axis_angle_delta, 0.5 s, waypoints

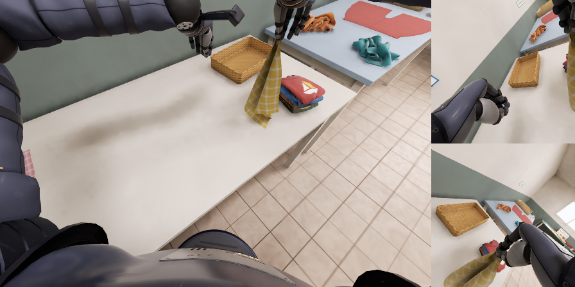R 657 -92 334, 23 -8 -97, 92 -32 24, 0, tips 16 41 124, 21 47 125, 8 49 126, -13 47 122, -28 49 109. L 641 111 275, 24 0 -97, -97 0 -24, 0, tips 14 -43 123, 22 -51 125, 4 -50 125, -13 -51 122, -28 -53 109. Base. Head 8 56. Camera 121 10 556, 55 8 -83, 14 -99 0

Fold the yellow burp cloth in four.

right position: 1.2 1.2 2.4; rotation: 0.01 -0.03 -1.00 13.3; thumb: 0.4 3.3 -1.7; index: -0.3 -1.8 -0.9; middle: -0.3 -1.1 -0.7; ring: 0.0 0.1 0.0
left position: 0.0 0.0 0.0; thumb: 0.0 -0.2 0.0; index: 0.0 0.2 0.0; middle: 0.0 0.0 0.1; ring: 0.0 0.0 0.0; little: 0.0 0.0 0.0
base: 0.0 0.0 -0.1
head: 0.2 0.1
